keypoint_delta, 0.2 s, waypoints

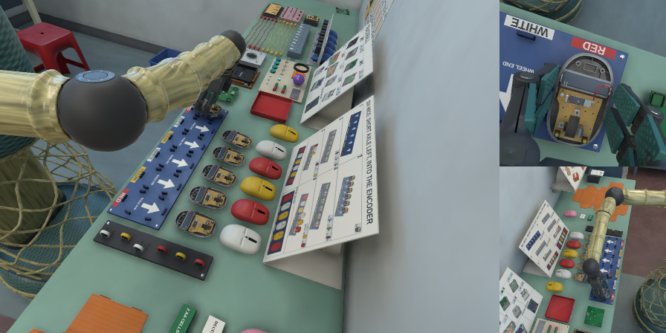R -78 580 780, -30 95 9, 28 0 96, 63. Camera 632, 10 75 65, 99 -13 0

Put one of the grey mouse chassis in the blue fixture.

R499504500504500505500500494
